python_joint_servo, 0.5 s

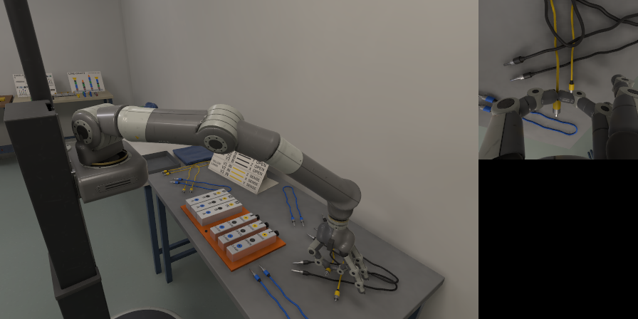R joints 58 79 29 51 -54 64 22, 569 -524 940, 1 -3 -100, 35 -94 3, 0, tips 0 -13 158, 30 104 172, 0 8 161, -30 103 173. Torso joints 984. Base. Camera -81 -865 1619, 56 72 -41, 80 -60 3
arm.servo_j([1.010, 1.383, 0.500, 0.892, -0.934, 1.123, 0.383])
arm.gripper.move(0.000)
arm.move_thumb(0.000, -0.013, 0.158)
arm.move_index(0.030, 0.104, 0.172)
arm.move_middle(0.000, 0.008, 0.161)
arm.move_ring(-0.030, 0.103, 0.173)
torso.move(0.984)
base.move(0.000, 0.000, 0.000)

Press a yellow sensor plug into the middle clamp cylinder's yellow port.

arm.servo_j([1.009, 1.368, 0.500, 0.901, -0.931, 1.131, 0.382])
arm.move_thumb(0.000, 0.002, 0.148)
arm.move_index(0.030, 0.096, 0.176)
arm.move_middle(0.000, -0.017, 0.142)
arm.move_ring(-0.030, 0.098, 0.175)
